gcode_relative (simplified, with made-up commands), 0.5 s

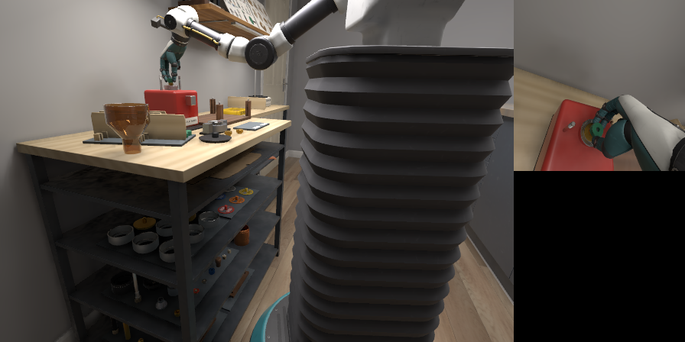R 621 -445 1033, 0 2 -100, 75 -66 -2, 16, tips 10 31 124, 24 62 125, 5 62 124, -9 40 61, -21 40 56. Base. Camera 256 624 1025, 2 -95 -32, -100 -3 2

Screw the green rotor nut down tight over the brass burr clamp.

G91 G1 X0.2 Y-0.1 Z-0.2 A-0.4 B0.3 C-9.2 S0.8
M100 (thumb) 2.4 -0.6 0.4
M100 (ring) 0.1 0.6 -3.8
M100 (little) -0.7 0.3 -2.6
